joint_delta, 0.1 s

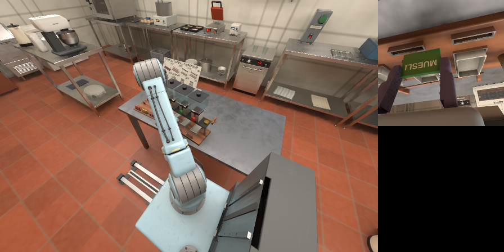R joints 33 49 -9 110 -35 17 83, 427 -363 77, -3 -28 -96, 99 -12 1, 55. Torso joints 534. Base. Camera -20 118 778, 34 -55 -76, -85 -52 0

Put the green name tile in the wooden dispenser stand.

R493495469543504453517490 B500500500
